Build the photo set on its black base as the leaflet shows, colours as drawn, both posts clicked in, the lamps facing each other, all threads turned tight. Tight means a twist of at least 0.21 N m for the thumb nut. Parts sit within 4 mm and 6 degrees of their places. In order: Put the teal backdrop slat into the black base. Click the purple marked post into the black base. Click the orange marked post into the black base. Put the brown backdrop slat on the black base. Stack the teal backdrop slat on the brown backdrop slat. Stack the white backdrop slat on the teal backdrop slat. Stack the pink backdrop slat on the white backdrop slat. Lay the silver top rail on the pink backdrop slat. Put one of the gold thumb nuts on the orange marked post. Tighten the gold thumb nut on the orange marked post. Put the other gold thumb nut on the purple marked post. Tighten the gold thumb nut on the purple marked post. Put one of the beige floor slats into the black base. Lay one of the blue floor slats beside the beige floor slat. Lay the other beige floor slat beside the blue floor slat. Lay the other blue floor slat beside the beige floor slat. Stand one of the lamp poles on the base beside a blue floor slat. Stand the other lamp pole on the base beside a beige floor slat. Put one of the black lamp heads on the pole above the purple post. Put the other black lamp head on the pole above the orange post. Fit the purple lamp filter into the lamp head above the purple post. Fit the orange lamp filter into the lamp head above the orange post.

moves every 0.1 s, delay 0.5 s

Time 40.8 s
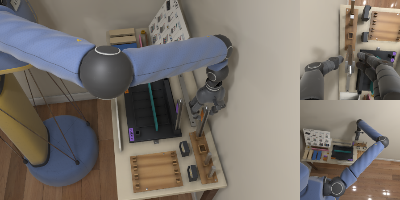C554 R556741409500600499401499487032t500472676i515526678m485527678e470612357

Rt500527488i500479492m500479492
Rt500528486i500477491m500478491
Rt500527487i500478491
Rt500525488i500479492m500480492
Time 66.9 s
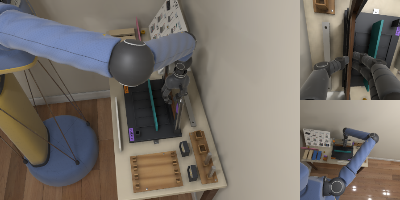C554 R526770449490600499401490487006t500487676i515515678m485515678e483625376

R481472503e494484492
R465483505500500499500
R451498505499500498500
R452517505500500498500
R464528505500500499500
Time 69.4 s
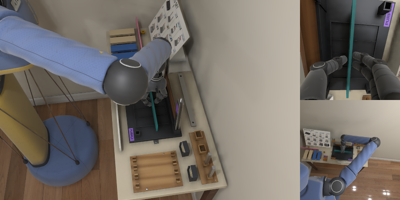C554 R502779452494600499401494487013t500481677i515516678m485517678e480634367

Rt500528485i500479490m500480489
R499496501t500530483i500476488m500477488
R499491501m500477488
R499482500
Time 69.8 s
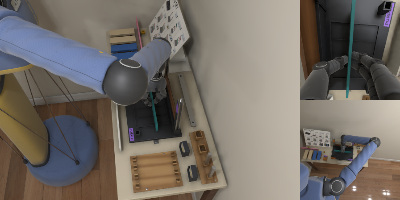C554 R502779452494600499401494487005t500484677i515512679m485512679e480634367

R499472500e496483493
R499458499e494476492
R499448498500500500500e491472489
R499441497e488471485
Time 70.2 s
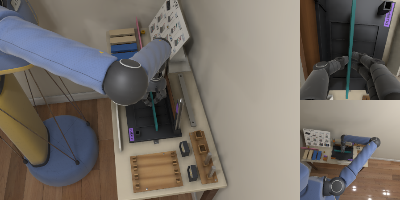C554 R502778452494600499401494487001t500486676i515511678m485510678e479634367

R500437498e488469487
R502437498e489468492
R504437499e489469493
R507437500e490471496
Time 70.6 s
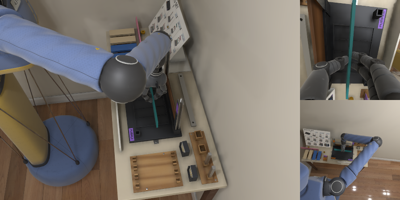C554 R502767452495600499401495487001t500487676i515511678m485510678e478627364

R511437502e492471500
R518441504e496472506
R526447507e501474514
R536464511e506469525
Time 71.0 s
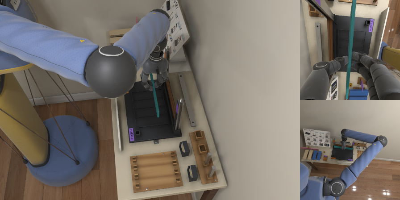C554 R502744451495600500401495487001t500487676i515511678m485510678e472613359

R540483513e511477531
R531501511e512495523
R517511506
R506509501
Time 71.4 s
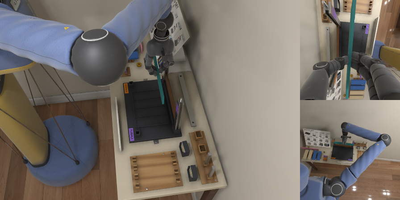C554 R507718450495600500401495487001t500487676i515511678m485510678e468600358

hold
R497498501
hold
hold
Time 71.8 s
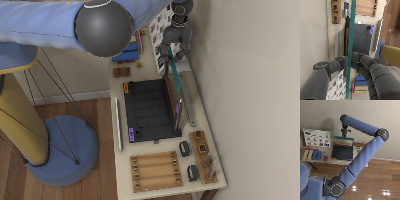C554 R523707455494600499401494487001t500487676i515511678m485510678e472591369

hold
hold
R499499501
hold
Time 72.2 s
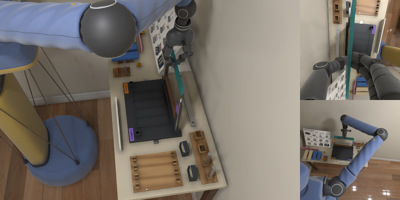C554 R525709455494600499401494487001t500487676i515511678m485510678e473592370

hold
hold
R498499501500499501500
R498502501499499502500
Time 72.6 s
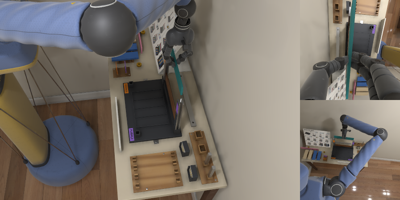C554 R525710455494600499401494487001t500487676i515511678m485510678e473592370

R497504501498500502500
R498504501499500501500
R499504501
R498504500
R498504500
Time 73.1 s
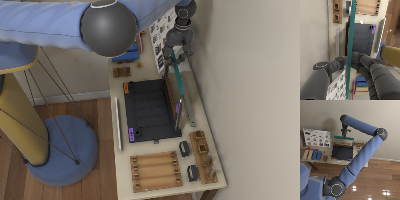C554 R525710455493600499401493486001t500487676i515511678m485510678e473592370

R498504501
R499504502
R499503502
R498503501
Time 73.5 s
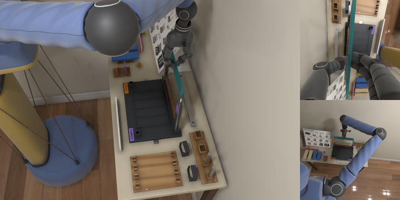C554 R525712455492600498401492486001t500487676i515511678m485510678e474593372

R498504501
R499504501
R499503501
R498502501
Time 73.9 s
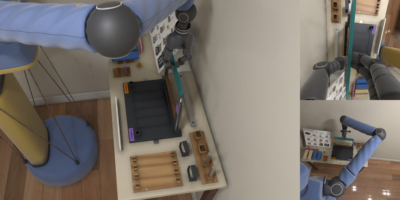C554 R525715455492600498401492486001t500487676i515511678m485510678e475595372

R498502501
R499502501
R499502501
R498502501
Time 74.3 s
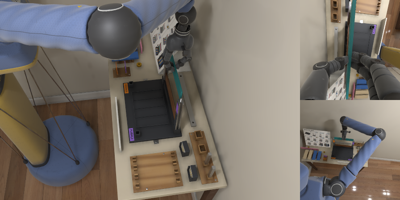C554 R525717455492600498401492486001t500487676i515511678m485510678e476596372

R498501501
hold
hold
hold
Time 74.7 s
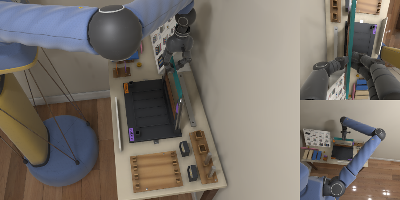C554 R525719455492600498401492486001t500487676i515511678m485510678e476597372

hold
hold
R498497500
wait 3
R498503501
R498512501
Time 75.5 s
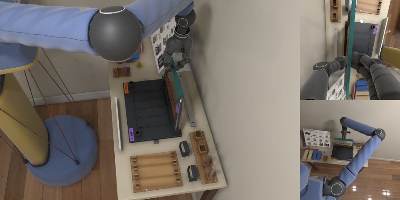C554 R525720455492600498401492486001t500487676i515511678m485510678e476598372

R498520501
R499523501
R499525501
R498525501
R497524501
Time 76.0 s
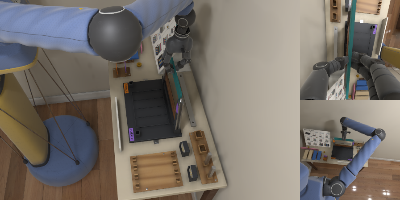C554 R525720455492600498401492486001t500487676i515511678m485510678e476598372

R498524501
R498524501500500500500
R498525501
R498525500
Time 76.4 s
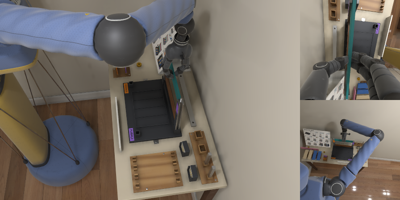C554 R525729455492600498401491486001t500487676i515511678m485510678e478604373

R498525500
R498523501
R498519501
R499513501
